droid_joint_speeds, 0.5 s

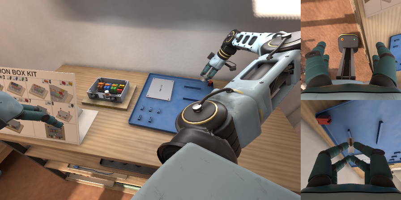R joints 58 122 -90 63 -42 66 17, 151 -760 114, 34 1 -94, -4 100 -1, 9, tips 18 -12 129, 19 13 130, -19 4 127, -19 -5 128. L joints 114 7 -89 83 -66 96 -12, 408 -53 266, 0 0 -100, 0 -100 0, 112, tips 19 66 131, 19 -66 131, -19 -66 131, -19 66 131. Torso joints 691. Base. Head -59 45. Camera 93 -73 543, 36 -60 -71, -86 -51 0

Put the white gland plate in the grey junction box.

[-0.31, 0.07, 0.44, 0.77, -0.21, -0.32, 0.65, 1.00, 0.000, 0.000, 0.000, 0.000, 0.000, 0.000, 0.000, 0.000, 0.000, 0.000, 0.000, 0.000, 0.00, 0.00, 0.00, 0.00, 0.00, 0.00, 0.00, 0.00, 0.000, 0.000, 0.000, 0.000, 0.000, 0.000, 0.000, 0.000, 0.000, 0.000, 0.000, 0.000, 0.000, 0.000, 0.000, 0.000, 0.00, 0.00]
